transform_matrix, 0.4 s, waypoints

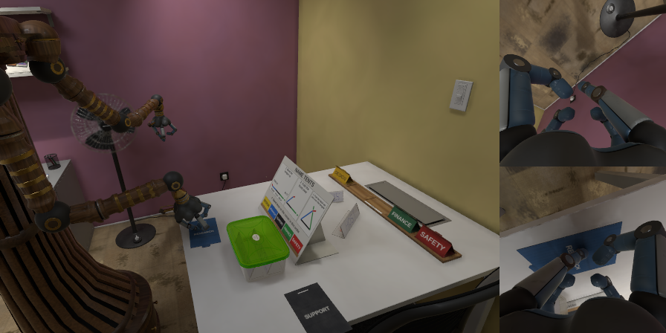R 590 -93 17, 23 14 -96, 81 53 27, 13, tips 0 2 178, 34 0 132, 0 34 132, -34 0 132. L 446 874 142, -1 5 -100, -99 -10 0, 15, tips 0 0 179, 35 0 132, 0 -35 132, -34 0 132. Base. Camera 598 -1208 814, 20 88 -42, 97 -24 -5
right matrix: -0.543 0.806 0.234 0.590 0.840 0.525 0.139 -0.093 -0.011 0.272 -0.962 0.017; gripper: 0.013; thumb: 0.000 0.002 0.178; index: 0.034 0.000 0.132; middle: 0.000 0.034 0.132; ring: -0.034 0.000 0.132
left matrix: 0.099 -0.995 -0.009 0.446 -0.994 -0.100 0.053 0.874 -0.054 0.004 -0.999 0.142; gripper: 0.015; thumb: 0.000 0.000 0.179; index: 0.035 0.000 0.132; middle: 0.000 -0.035 0.132; ring: -0.034 0.000 0.132
base: 0.000 0.000 0.000

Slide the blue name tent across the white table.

right matrix: -0.548 0.803 0.236 0.600 0.837 0.525 0.156 -0.021 0.002 0.283 -0.959 0.010; gripper: 0.028; thumb: 0.000 -0.013 0.185; index: 0.035 0.000 0.132
left matrix: 0.100 -0.995 -0.010 0.446 -0.994 -0.100 0.053 0.874 -0.053 0.004 -0.999 0.142; index: 0.034 0.000 0.133; ring: -0.034 0.000 0.133
base: 0.000 0.000 0.001
